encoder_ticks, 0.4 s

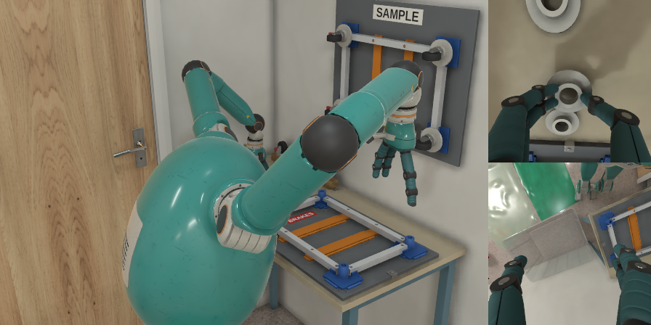R joints -4 140 51 101 139 -95 -46, 366 -243 1192, 0 0 -100, 0 100 0, 126, tips 0 -75 146, 12 74 147, -12 74 147. L joints 56 125 -86 110 -67 44 11, 240 591 845, -1 0 -100, 93 36 -1, 32, tips 0 25 145, 12 -24 146, -12 -24 146. Torso joints 445. Base. Camera -162 -1238 1691, 18 91 -38, 98 -20 -3
2000,3638,2629,3200,3625,966,1527,126,0,-75,146,12,74,147,-12,74,147,2686,3476,1070,3302,1289,2549,2178,32,0,25,145,12,-24,146,-12,-24,146,445,0,0,2048

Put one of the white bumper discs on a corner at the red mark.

2000,3638,2629,3200,3625,966,1527,126,0,-75,146,12,74,147,-12,74,147,2706,3400,1218,3317,1213,2673,2359,17,0,7,139,12,-10,142,-12,-10,142,445,0,0,2048
